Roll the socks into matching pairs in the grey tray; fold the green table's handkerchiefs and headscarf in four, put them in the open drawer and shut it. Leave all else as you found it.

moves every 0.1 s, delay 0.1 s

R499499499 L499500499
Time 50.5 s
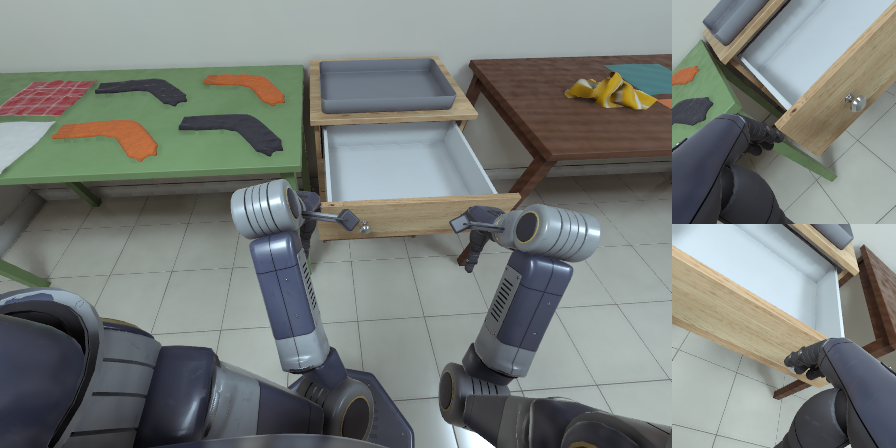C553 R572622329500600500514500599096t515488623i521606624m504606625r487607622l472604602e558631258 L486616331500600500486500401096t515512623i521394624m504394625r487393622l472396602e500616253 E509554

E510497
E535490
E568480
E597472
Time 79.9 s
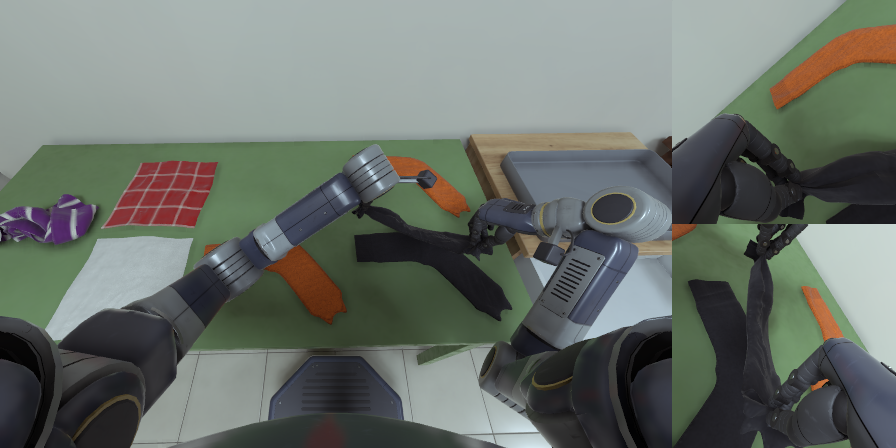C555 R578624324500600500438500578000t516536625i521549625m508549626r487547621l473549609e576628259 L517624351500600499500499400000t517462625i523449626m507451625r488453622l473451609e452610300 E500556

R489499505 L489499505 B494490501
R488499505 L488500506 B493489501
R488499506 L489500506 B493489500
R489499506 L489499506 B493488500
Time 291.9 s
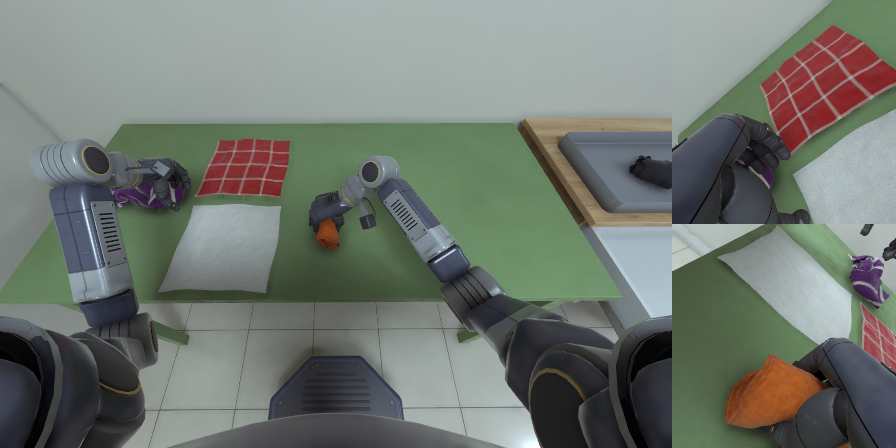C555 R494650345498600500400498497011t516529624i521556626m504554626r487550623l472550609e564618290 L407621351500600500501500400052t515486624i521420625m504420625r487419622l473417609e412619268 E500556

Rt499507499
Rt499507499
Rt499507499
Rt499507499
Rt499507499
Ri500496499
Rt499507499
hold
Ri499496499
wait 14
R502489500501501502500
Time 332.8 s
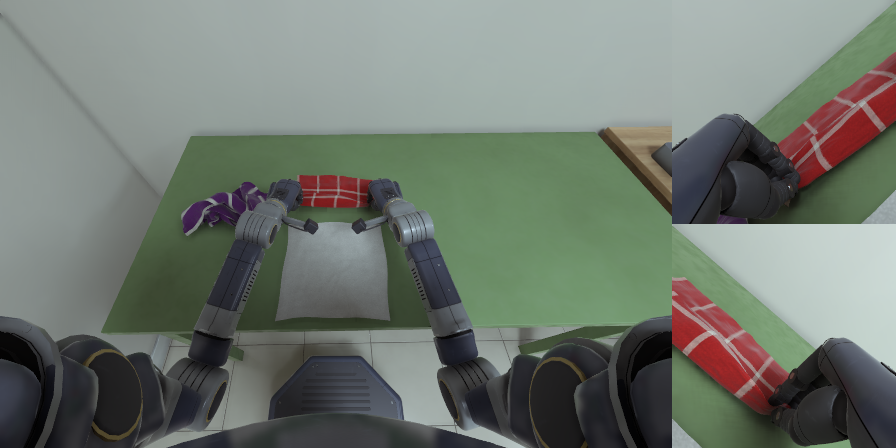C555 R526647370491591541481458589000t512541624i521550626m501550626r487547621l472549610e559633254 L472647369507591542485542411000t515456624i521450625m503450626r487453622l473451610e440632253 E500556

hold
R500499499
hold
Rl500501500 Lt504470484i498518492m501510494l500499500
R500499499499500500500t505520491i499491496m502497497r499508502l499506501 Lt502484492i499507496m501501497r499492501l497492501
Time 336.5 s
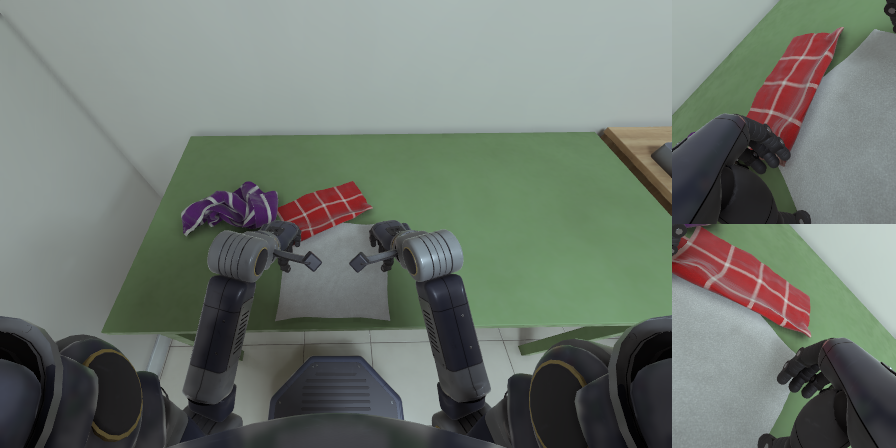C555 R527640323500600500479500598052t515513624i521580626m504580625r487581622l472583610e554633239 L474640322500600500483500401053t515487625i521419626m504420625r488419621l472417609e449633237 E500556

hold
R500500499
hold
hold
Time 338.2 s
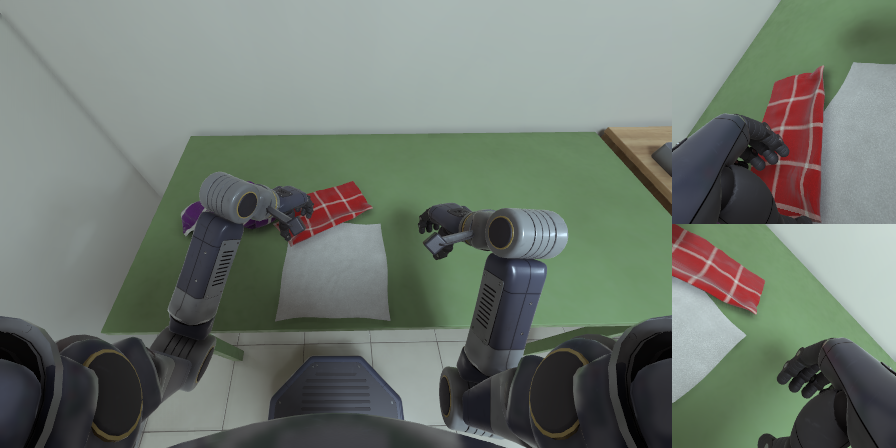C555 R555625325500600500479500598052t515513624i521580626m504580625r487581622l472583610e559633252 L477631340500600499447499415063t515492625i521415626m504415625r488415621l472412609e432628267 E500556

R543493502500501500500 L511501521501513500500
R544494502 L512500521501513500500
R545495501 L512499520500513499500
R546496501 L511500519500512499500
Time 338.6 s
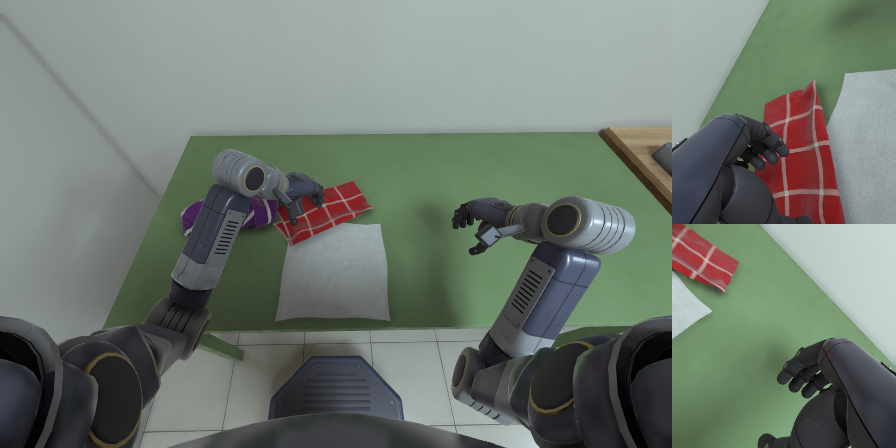C555 R574622326500600500480500598052t515513624i521580626m504580625r487581622l472583610e566631258 L482632350499600500431499428063t515492625i521415626m504415625r488415621l472412609e429623278 E500556

R546496501 L510501518501512500500
R546496501 L510501516501512500500
R545497501 L509503514500510500500
R544498501 L508506513500508499500
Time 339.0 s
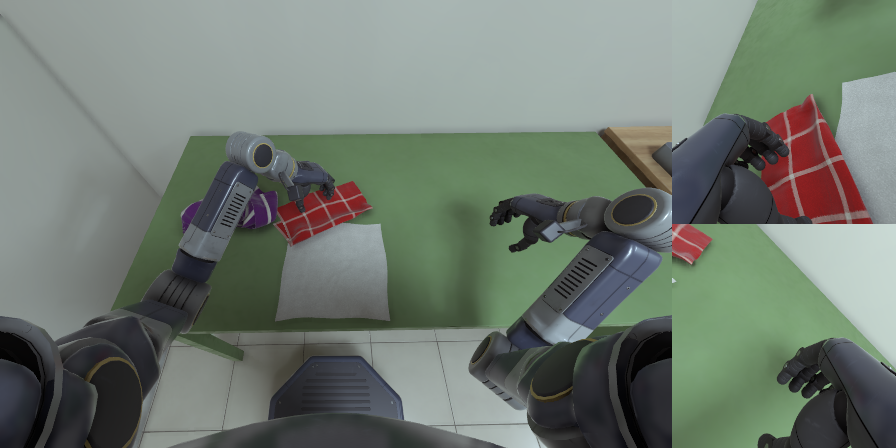C555 R595621327500600500480500598052t515513624i521580626m504580625r487581622l472583610e575628263 L487632358500600500418500443063t515492625i521415626m504415625r488415621l472412609e429617288 E500556

R542498501 L506511511501506499500
R540498500 L505516509501505500500
R535499500 L505518508500504500500
R530499500 L504516506500503500500
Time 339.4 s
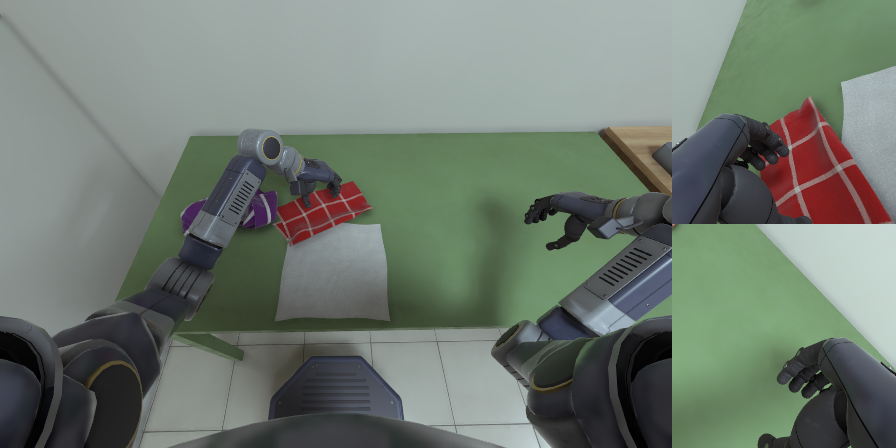C555 R614620328500600500480500598052t515513624i521580626m504580625r487581622l472583610e585623267 L490637364500600500413500452063t515492625i521415626m504415625r488415621l472412609e431614292 E500556

R517499499 L501509503
R504499499500501500500
hold
hold
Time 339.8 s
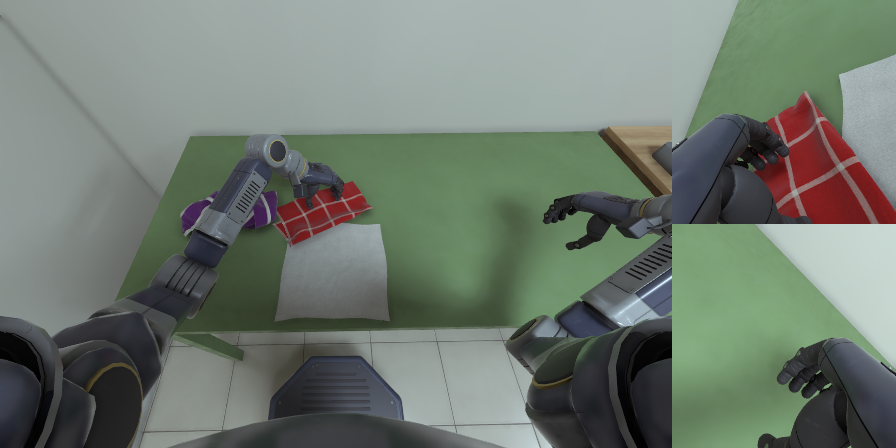C555 R623620328500600500480500598052t515513624i521580626m504580625r487581622l472583610e589620268 L491642366500600500411500454063t515492625i521415626m504415625r488415621l472412609e432614292 E500556

R499499499
L500500499
hold
L500500499
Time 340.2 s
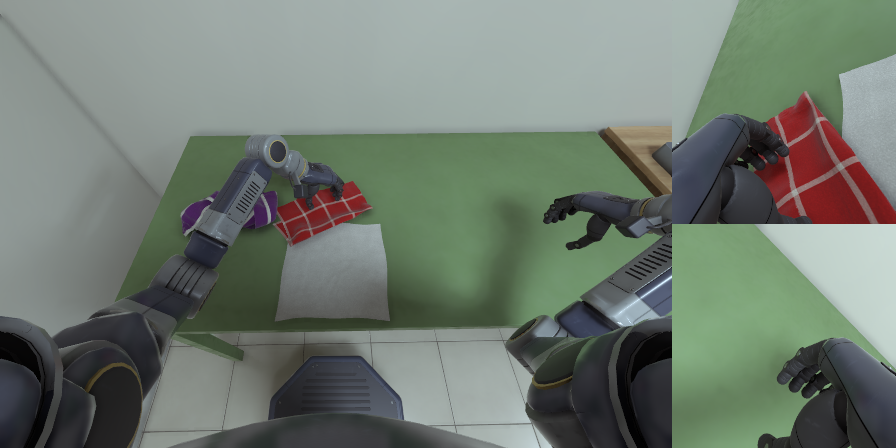C555 R623620328500600500481500598052t515513624i521580626m504580625r487581622l472583610e589621268 L492642366500600500411500454063t515492625i521415626m504415625r488415621l472412609e432614292 E500556

hold
L499500499
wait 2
R486499503500499500500t500505500i500495500m500495500r500495500l500493500 L497497499t500493500i500507500m500508500r500509500l500509500
R473499507l500491500 L495495499t500489500i500510500m500511500r500511500l500511500
R465499509500498499500t500505500i500495500m500495500r500495500l500497500 L493494500t500489500i500510500m500505500r500505500l500505500
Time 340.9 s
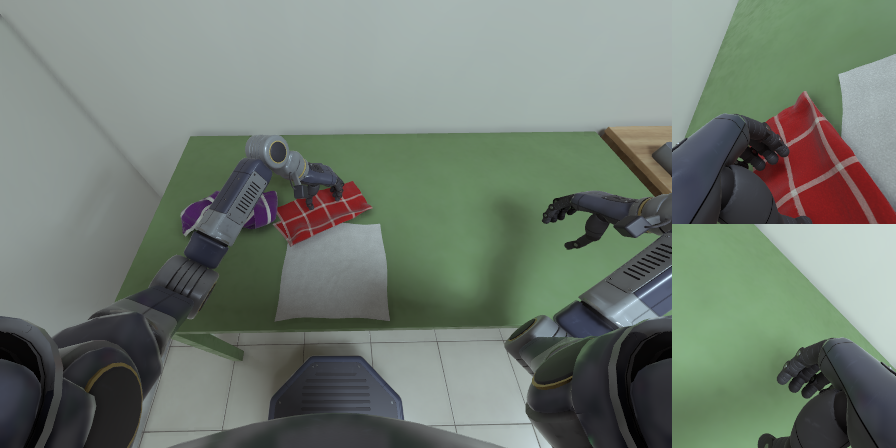C555 R620620329500600500480500598050t515514624i521579626m504579625r487580622l472581610e588621268 L491642366500600500411500454060t515491625i521416626m504416625r488416621l472415609e432614292 E500556

R463499511501497499500t500504500i500494500m500495500r500495500l500497500 L492494500t500497500m500505500r500504500l500503500
R461500512501497500500t500503500m500496500 L492495499t500501500i500502500m500501500
R459501513500498501500t500503500r500497500e489505500 L492495499t500496499i500504499m500504499
R457501515500498500500i500498499e489504501 L492495500t500498500i500500499m500501500
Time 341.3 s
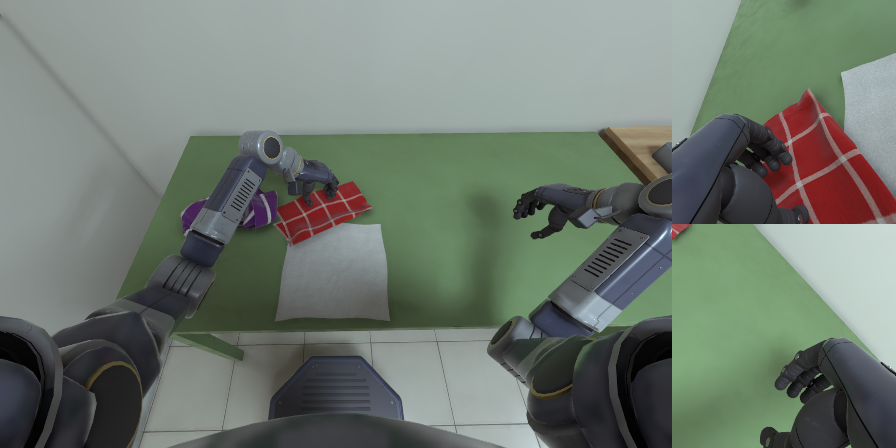C555 R605620334501600500476500597037t515520624i521572626m504572625r487573622l472575610e581624268 L489640366500600500411500454043t515483625i521426626m504425625r488425621l472422609e431614292 E500556

R456501516500497500500t500508499i500495499m500498500e488503503 L491494500t500495499i500502499m500502499
R455501517500496500500t500501500i500499500m500499500 L491495499t500501500i500498500m500500501
R455501518500496500500t500506499i500497500m500498500 L491496499t500501500
R455502519500497500500t500498500i500503500m500501500 L490497500m500499500
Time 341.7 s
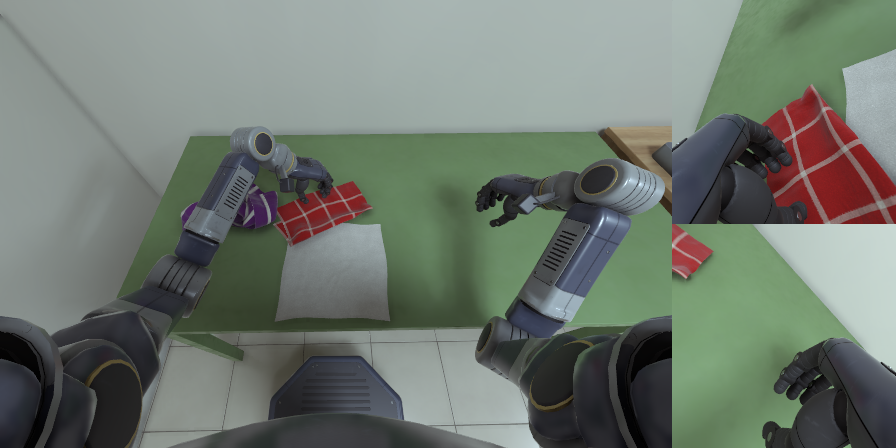C555 R585621341501600500472501596029t515525624i521568625m504570625r487572622l472574610e576626269 L485638366500600500411500454037t515479624i521427625m504426625r488425621l472423609e429613292 E500556

R455503520501497501500i500503500 L490497500
R455503521501497501500t500497501 L490498500
R456503521500497500500 L490498500
R457504522500496500500 L491499499e494498500
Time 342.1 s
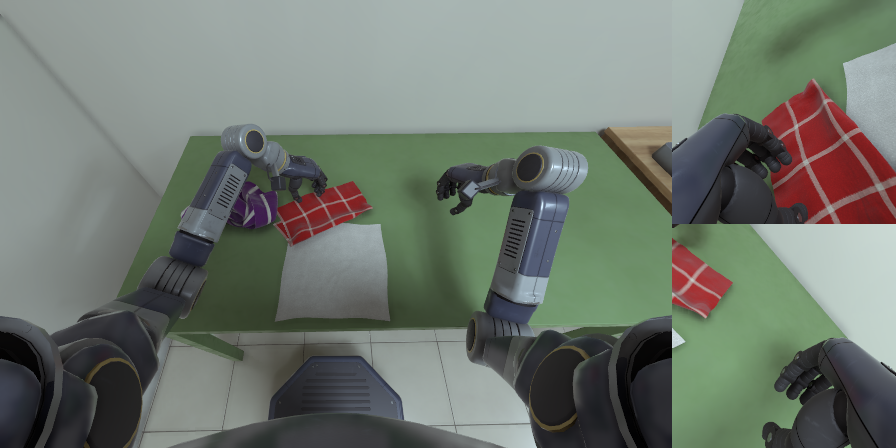C555 R565623350500600500467500594033t515523624i521571625m504571625r487572622l472574610e572626273 L481637367500600500411500454040t515481624i521426625m504426625r488425621l472423609e428613292 E500556

R458505523501496500500 L491500499
R460505523501497500500 L490501500
R461504522501497500500 L491502500
R463505522501497500500 L491503499
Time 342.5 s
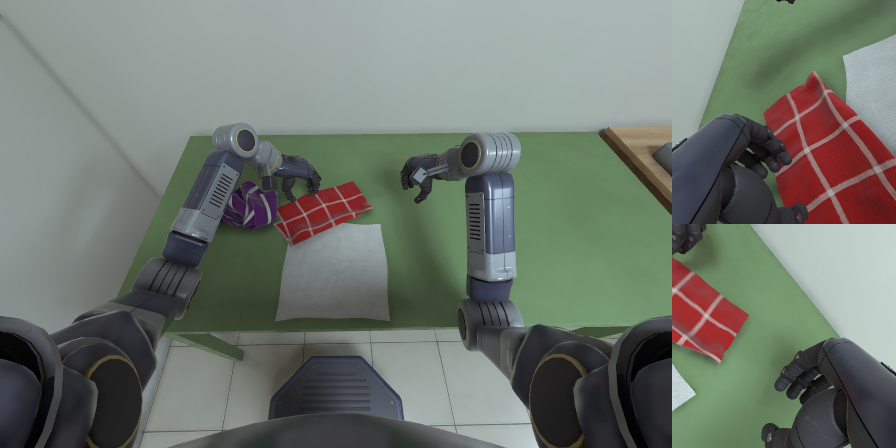C555 R546625361501600500462501593033t515523624i521571625m504571625r487572622l472574610e569623280 L477637367500600500411500454040t515481624i521426625m504425625r488425621l472423609e426613291 E500556

R464506522500497501500 L491504499
R467507521500497501500 L492504499
R470509521 L493504499
R472514521 L493505499
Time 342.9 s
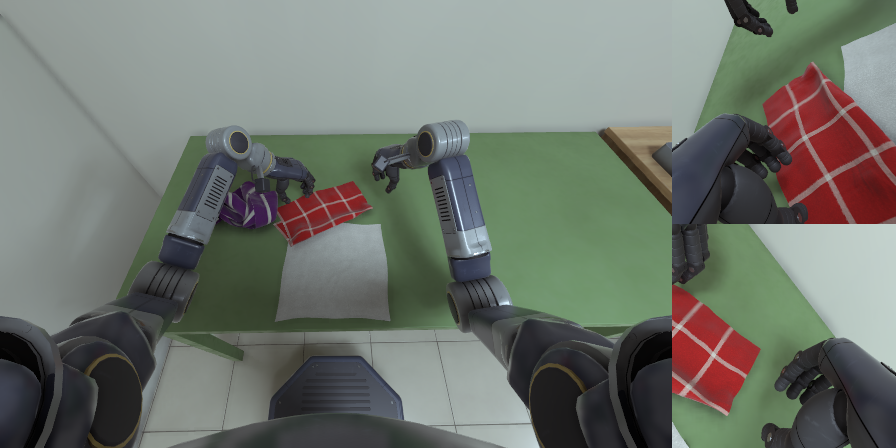C555 R530628371500600499458501591033t515523624i521571625m504571625r487572622l472574610e565619288 L473639367500600500411500454040t515481624i521426625m504425625r488425621l472423609e425613289 E500556

R475519520501500500500 L493505500
R478521519 L493505500
R480521518 L494505499
R483520517 L495505499
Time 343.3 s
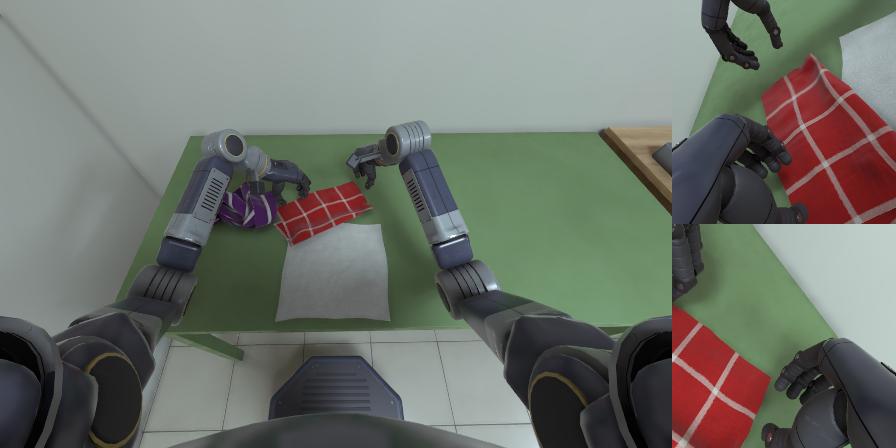C555 R518636380500600499457501590033t515523624i521571625m504571625r487572622l472574610e560616293 L470641367500600500411500454040t515481624i521426625m504425625r488425621l472423609e424614288 E500556

R486517514 L496504499
R492509508 L498502499
hold
hold
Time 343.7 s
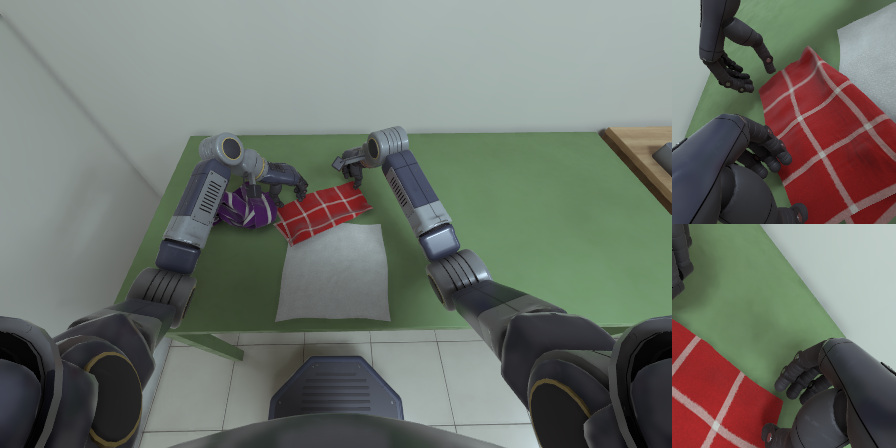C555 R512643386500600499457501590033t515523624i521571625m504571625r487572622l472574610e557613296 L468643367500600500411500454040t515481624i521426625m504425625r488425621l472423609e424615287 E500556

hold
hold
R501500499
hold
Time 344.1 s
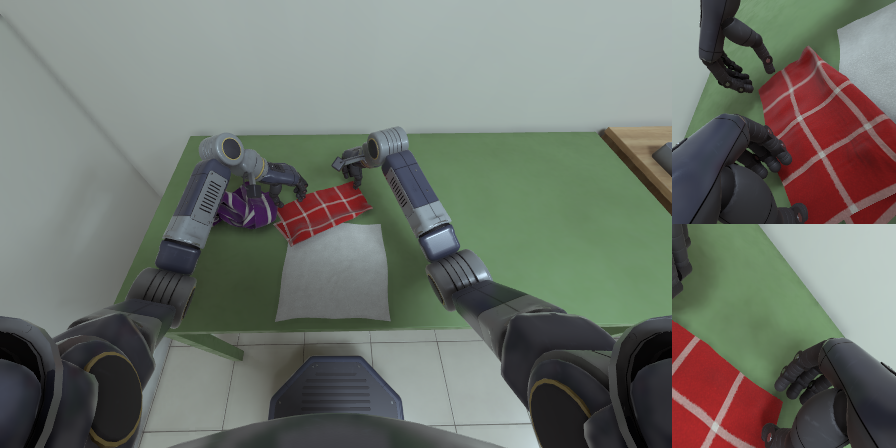C555 R512643387500600500457500590033t515523624i521571625m504571625r487572622l472574610e557614296 L468643367500600500411500454040t515481624i521426625m504425625r488425621l472423609e424615287 E500556

R501500499
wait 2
R501499499
hold
R500501498 L500501499
R499505498 L500505499
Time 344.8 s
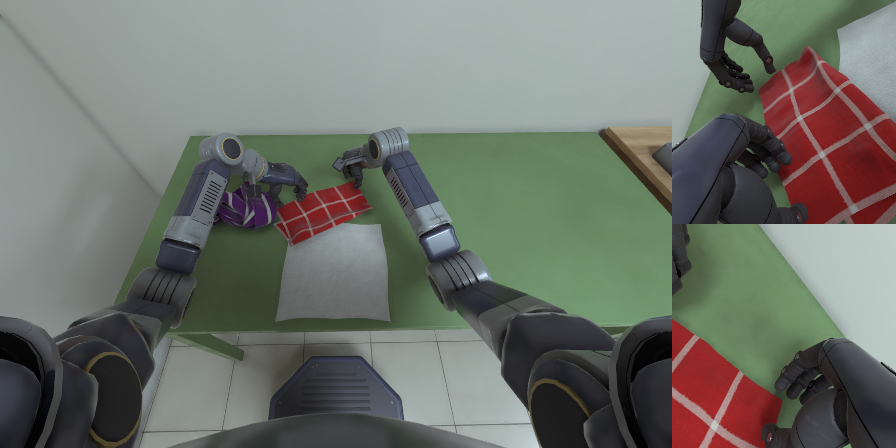C555 R512643387500600500457500590033t515523624i521571625m504571625r487572622l472574610e557614296 L468643367500600500411500454040t515481624i521426625m504425625r488425621l472423609e424615287 E500556

R499508497 L500509499
R499511496 L501511499
R499511497 L501510499
R499509497 L500509499
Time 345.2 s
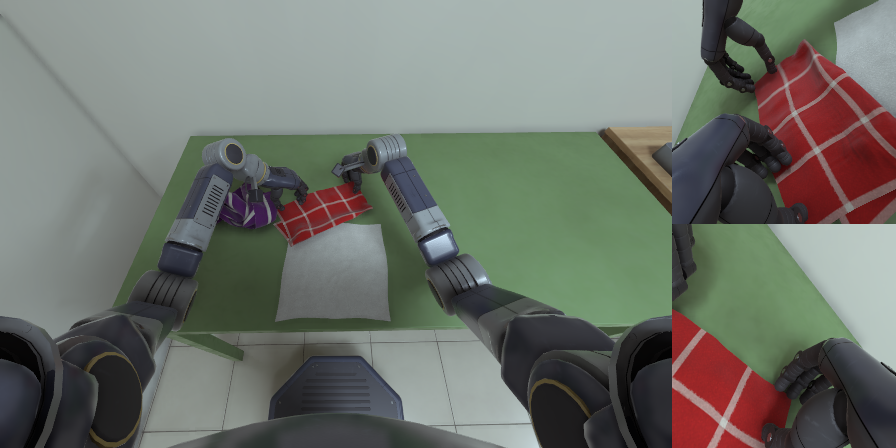C555 R511648386500600500457500590033t515523624i521571625m504571625r487572622l472574610e557615295 L468648367500600500411500454040t515481624i521426625m504425625r488425621l472423609e424616286 E500556

R499506497 L500506499
hold
L500501499
hold
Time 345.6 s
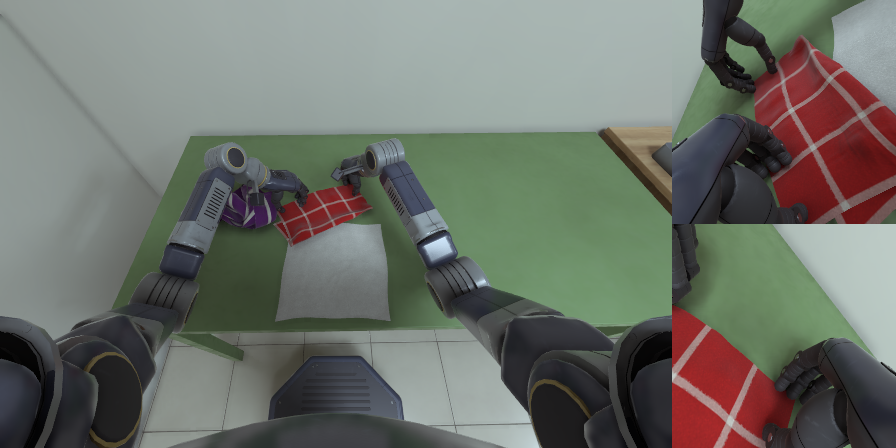C555 R511650385500600500457500590033t514523624i521571625m504571625r487572622l472574610e556616294 L468650367500600500411500454040t515481624i521426625m504426625r488425621l472423609e425616286 E500556

Rt501499500 Lm500500501
Rt501505500i500496500m500495500r500495500l500496500 L501501499t500495500i500504500m500504500r500505500l500504500
R501501498
Ri500496500m500495500r500495500l500496500 L502501500t500495500i500504500m500505500r500505500l500504500
R501501497t500504500i500496500m500495500r500495500l500494500 L502501500t500495500i500504500m500504500r500505500l500505500
Rt500504500i500496500m500495500r500495500 L502501500m500504500l500505500
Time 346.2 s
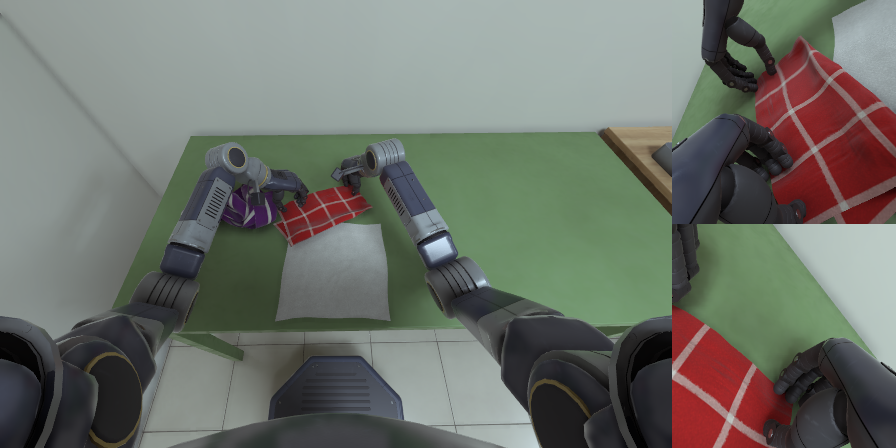C555 R511649385500600500457500590025t515527624i521567625m504566625r487566622l472570610e556616294 L468650367500600500411500454032t515477624i521430625m504430625r488431621l472427609e425616286 E500556

R502501497t500504500i500496500m500495500r500495500l501494500 L502501500t500495500i500504500m500504500r500505500l500505500
Rt500504500i500495500m500495500r500495500l501494500 L502501500t500495500i500504500m500504500r500505500l500505500
R501501498t500504500i500495500m500495500r500495500l500494500 L502501500t500495500i501504500m500504500r500505500l500506500
R501501497t500505500i500495500m500495500r500495500l500494500 L503501500t500494500i501504500m500504500r500505500l500506500
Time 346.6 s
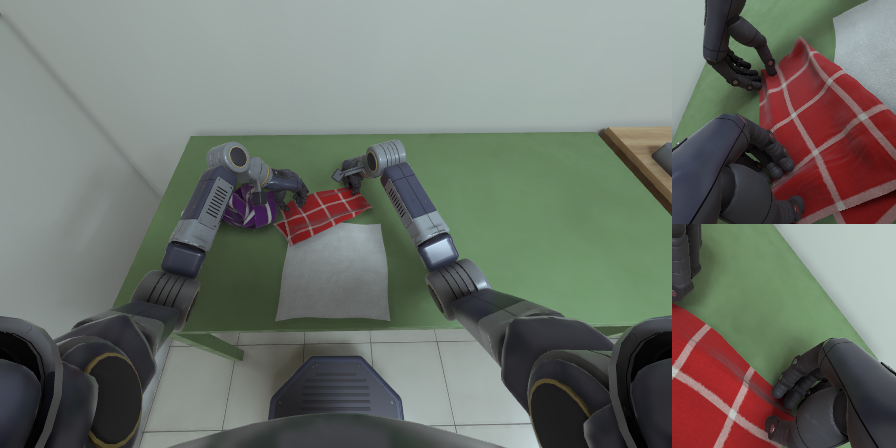C555 R511649384500600500457500590015t515531624i521562625m504560625r487560622l473562610e557617293 L469650368500600500411500454023t514473625i521435625m504435625r488437621l472434610e425616287 E500556

R502502497t500505500i500495500m500495500r500495500l500494500 Li500504500m500504500r500505500l501506500
R502502497t501505500i500495500m500495500r500495500l500494500 L502501500t501494499i500504500m500504500r500505500l501506500
Rt500505500i500494500m500495500r500494500l500494499 L503501500t501493499i500504500m500504500r500505500l500506500
R501502498t500506500i500494500m500495500r500494500l500494499 L503501500i500504500m500504500r500505500l500506500
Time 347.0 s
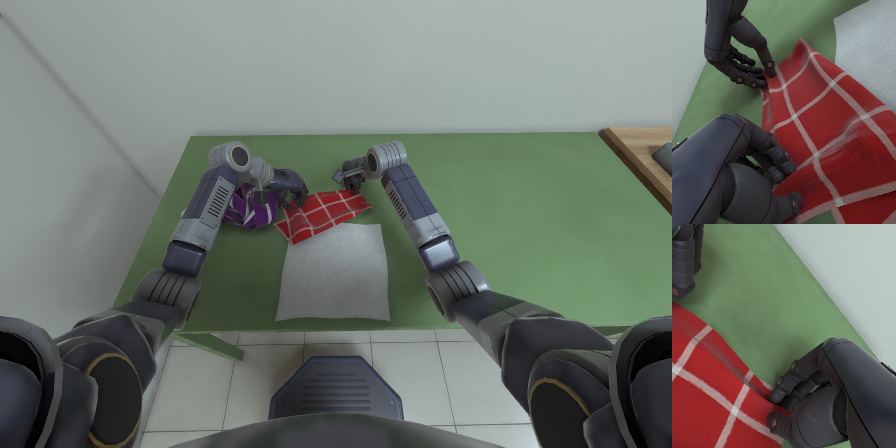C555 R512649384500600500457500590005t515536625i521557626m504554626r487554622l472554610e557617293 L470650368500600500411500454014t514468625i521440625m504440625r488443622l473442610e425616287 E500556

Rt500506500i500493500m500494500r500494500 L502501500t500496500i500504500m500504500r500505500l500506500
Rt500506499i500493498m500494499 Lt500496500i500504500m500504500r500505500l500506500
Rt500507499i500493498 L501501499t500496500i500504500m500504500r500505500
R501502498t501510497i499494498 Lt500495500i500505500m500504500r500505500
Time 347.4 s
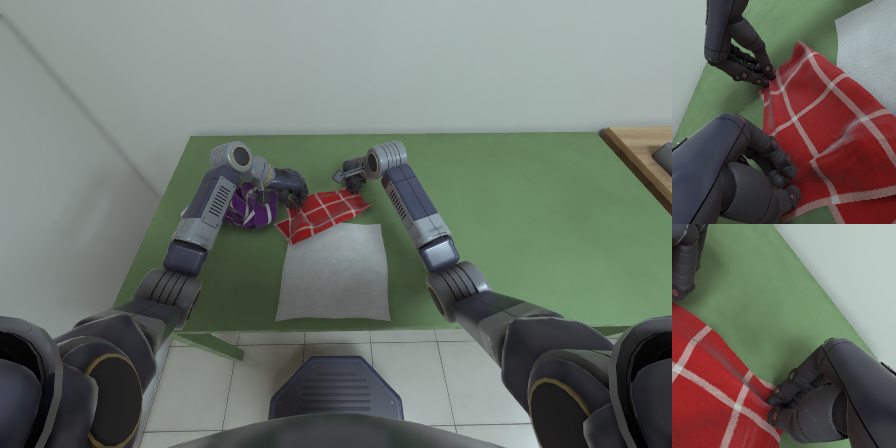C555 R512649384500600500457500590000t515538625i522551626m503549626r487547622l472549609e557617292 L470650368500600500411500454003t515463624i521444625m504444625r487449622l472449610e426616287 E500556

Rt502523491i498487495m501493496 Lt500495500i500505500m500505500
Rt504534483i497480491m502490494 Lt500494500i500506500m500505500
Rt504537481i497479490m502489494 Lt500495500i500507499m500506500
Ri497479490 Lt501490497i499506498m500503498
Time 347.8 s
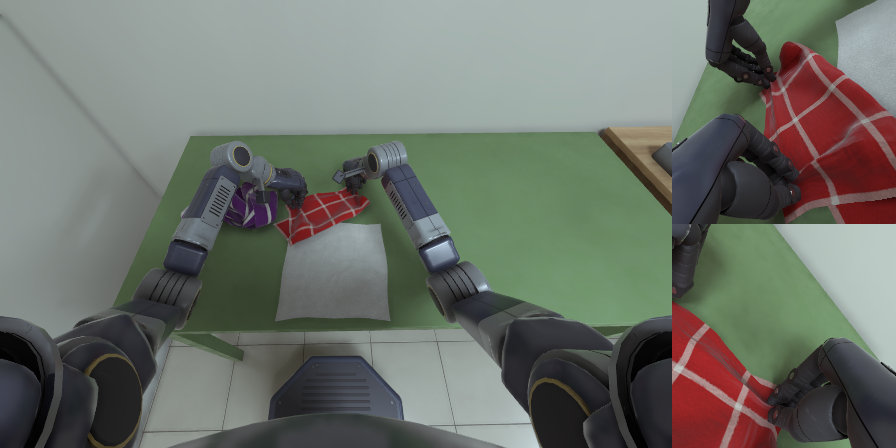C555 R512649383500600500457500590000t516540625i522551626m506549626r487547622l472549609e557617292 L471649368500600500411500454000t515462626i522447626m504447626r487453622l472451610e426616287 E500556

Lt502475491i498513495m500507496
Lt504463483i497519491m501510494
R501499498 L499499498t505461480i498522490m501512494
R502493497 L500492498
R503485497 L500485497
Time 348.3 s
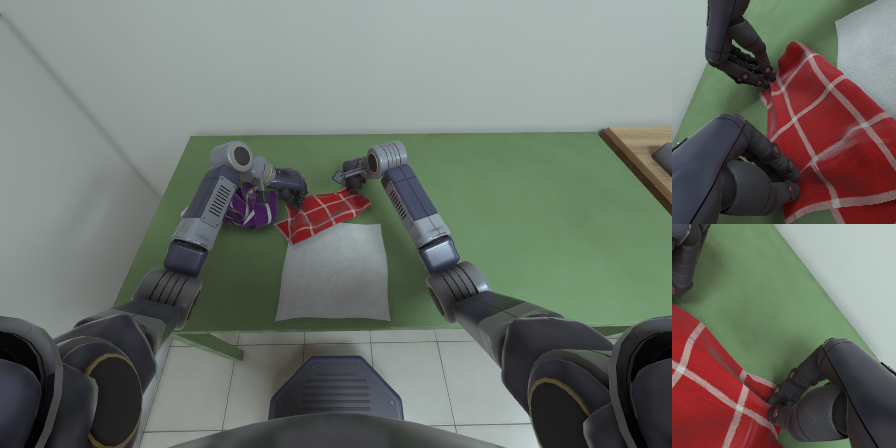C555 R512649383500600500457500590000t516540625i522551626m508550627r487547622l472549609e557617292 L471649368500600500411500454000t515460626i523448626m505447626r487453622l472451610e426616287 E500556

R503479497e505495506 L501480496
R502478496 L501478495
R502478496 L501478496
R502479497 L501480497
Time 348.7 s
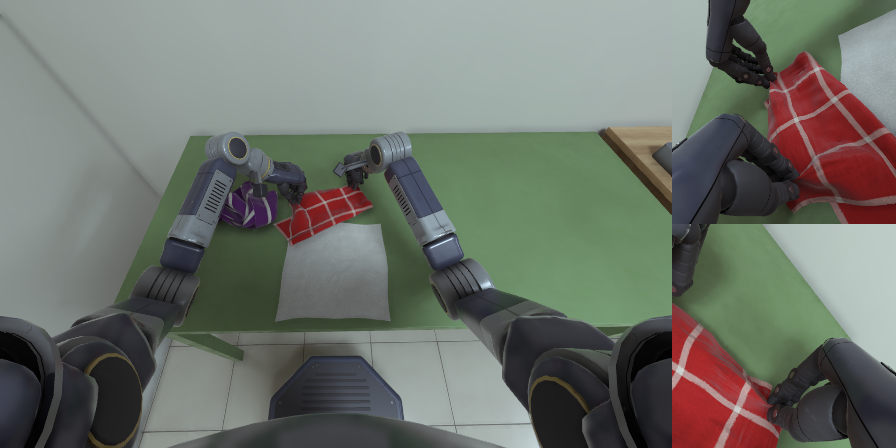C555 R513642382500600500457500590000t516540625i522551626m508550627r487547622l472549609e559616293 L471641367500600500411500454000t514460625i521447626m504447626r487453622l472451610e425614288 E500556

R502482497 L501483497
R502487498 L501488497
hold
hold
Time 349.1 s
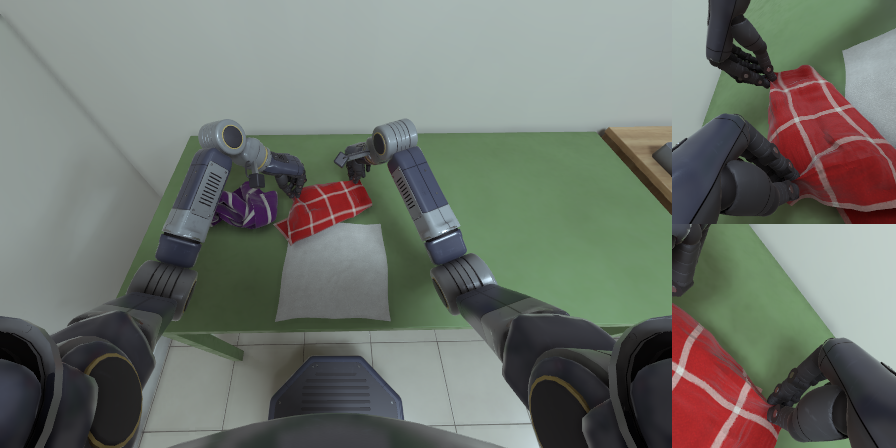C555 R513634381500600500457500590000t516540625i522551626m508550627r487547622l472549609e559615295 L472634366500600500411500454000t514460625i521447626m504447626r487453622l472451610e424613290 E500556

hold
hold
R500497499 L499497499e497495501
R500491499e500491501 L499491499e497489501
R501484499e500484501 L500484499e499483501
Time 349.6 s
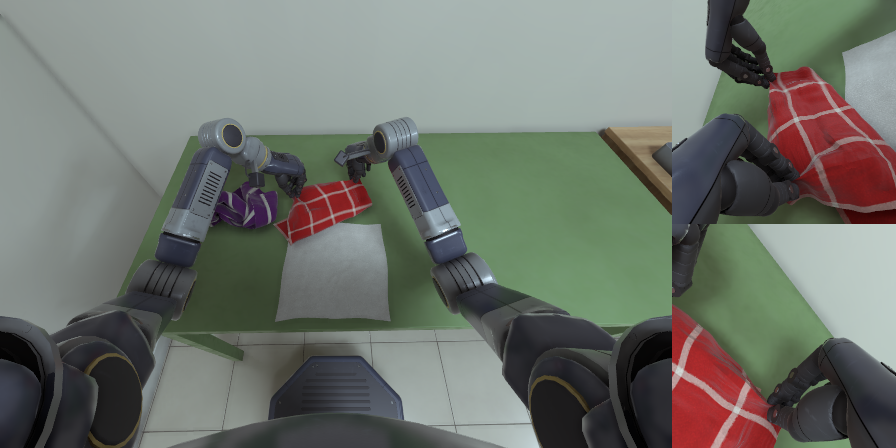C555 R513634381500600500457500591000t516540625i522551626m508550627r487547622l472549609e559614295 L472634366500600500411500454000t514460625i521447626m504447626r487453622l472451610e424612290 E500556

R501478499e500479502 L500478498e500479502
R501475499e500477503 L500475498e500477502
R501475499e500478502 L500476499e500477502
R501479499e500479501 L500479499e500479501
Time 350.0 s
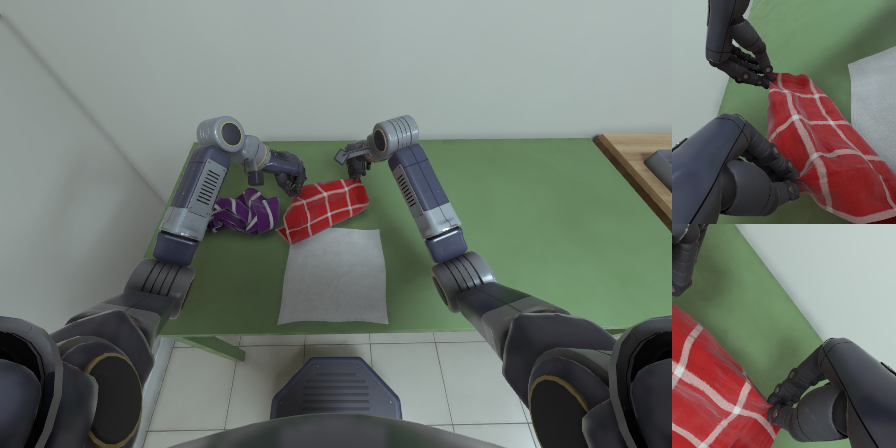C555 R513633381500600500457500590000t516540625i522551626m508550627r487547622l472549609e559614296 L472632366500600500411500454000t514460625i521447626m504447626r487453622l472451610e423612290 E500556

R500481499e500480500 L500482499e500480501
R501483499e500480500 L500483499e500480500
R501487499e500481498 L499487499e501482499
R501494499 L499494499
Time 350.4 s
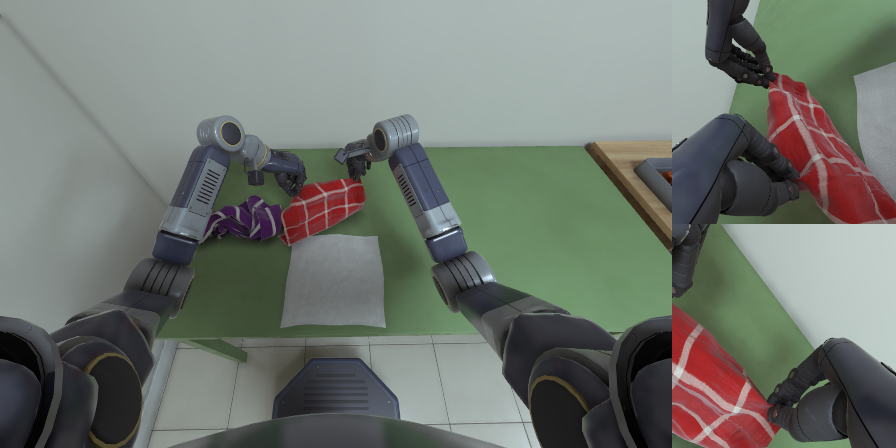C555 R513633381500600500457500590000t516540625i522551626m508550627r487547622l472549609e559614296 L472633366500600500411500454000t514460625i521447626m504447626r487453622l472451610e423612290 E500556

L500499499
hold
hold
hold
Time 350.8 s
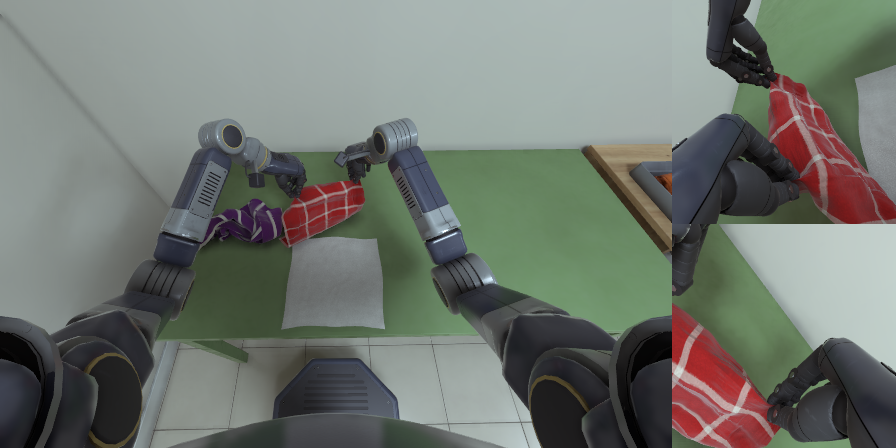C555 R513634381500600500457500590000t516540625i522551626m508550627r487547622l472549609e559615295 L472634366500600500411500454000t514460625i521447626m504447626r487453622l472451610e423612290 E500556

hold
hold
R501486501502499501500 L499486500502500497500
R501472504504498502500 L498472502503499494500
R502462505505498502500 L498463504504498493500
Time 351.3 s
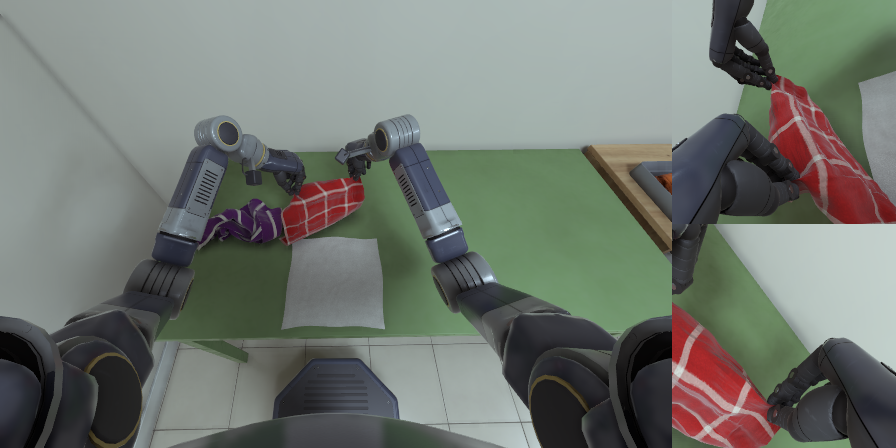C555 R513630381499600502456498590000t516540625i522551626m508550627r487547622l472549609e559614295 L471630366503600502412504454000t514460625i521447626m504447626r487453622l472451610e423612290 E500556

R502457506506498503500 L498458504505498492500
R503455506506497503500 L498456504505497492500
R503456506506497503500 L498458504504497492500
R503460506505498503500 L498462504504498492500
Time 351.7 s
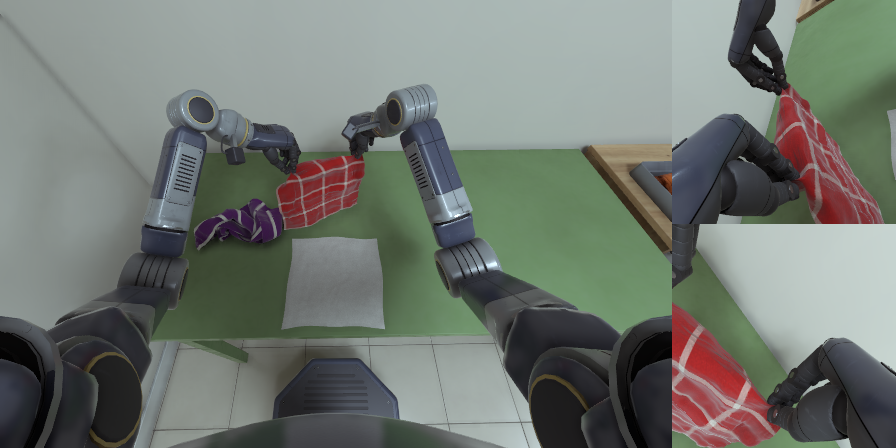C555 R513612385495599510453489588000t516540625i522551626m508550627r487547622l472549609e560609300 L471612369515598509415517451000t514460625i521447626m504447626r487453622l472451610e422609292 E500556

R503467505504498502500 L498468503504499494500
R502481502503499501500 L499481501502499496500
R502493500
hold
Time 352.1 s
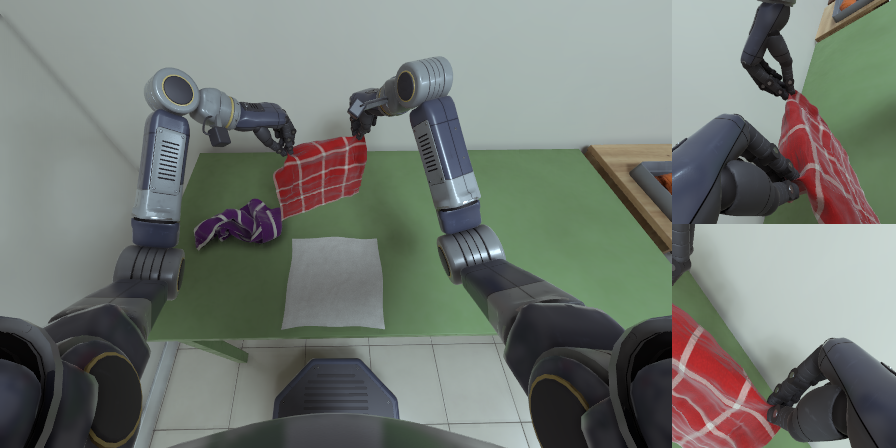C555 R513601386492599515452483586000t516540625i522551626m508550626r487547622l472549609e560604305 L471601370523596513417526450000t514460625i521447626m504447626r487453622l472451610e421606295 E500556

hold
hold
hold
B499499500
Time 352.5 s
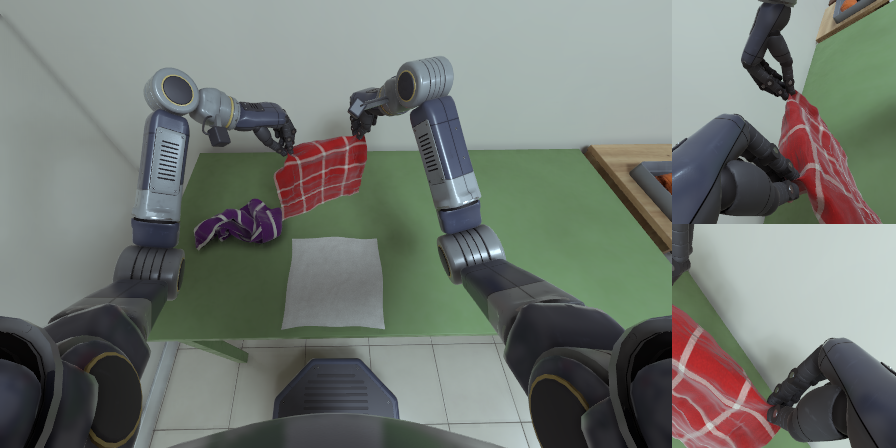C555 R514601387492599515452483586000t516540625i522551626m508550626r487547622l472549609e560604305 L471601370523596513417526450000t514460625i521447626m504447626r487453622l472451610e421606295 E500556

B495494500
B487484501
L502498497 B478473502
B470464502
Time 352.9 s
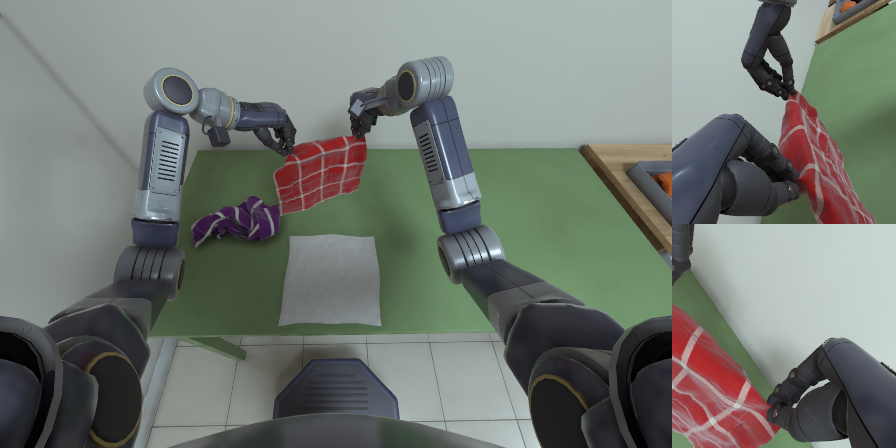C556 R514602386492599515452483586000t516540625i522551626m508550626r487547622l472549609e561604304 L472602370523596513418527450000t514460625i521447626m504447626r487453622l472451610e422606295 E500556

B465458501
B464456501
B465457502
B469462502
